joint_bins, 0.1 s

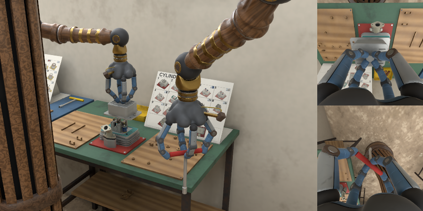R joints 74 91 -147 138 42 -55 -75, 314 -352 239, 0 0 -100, -91 42 0, 103, tips 0 -61 178, 14 0 178, 0 61 178, -13 0 178. L joints 71 53 -115 120 46 -90 32, 482 225 216, 0 -1 -100, -91 42 -1, 19, tips 0 20 177, 20 0 177, 0 -19 177, -19 0 177. Torso joints 663. Base. Camera -441 -1088 807, 61 70 -36, 75 -66 0

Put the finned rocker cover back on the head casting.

128 128 128 128 128 128 128 115 128 128 128 128 128 128 128 128 128 128 128 128 133 128 126 125 127 131 123 5 128 128 128 128 128 128 128 128 128 128 128 128 129 128 128 128
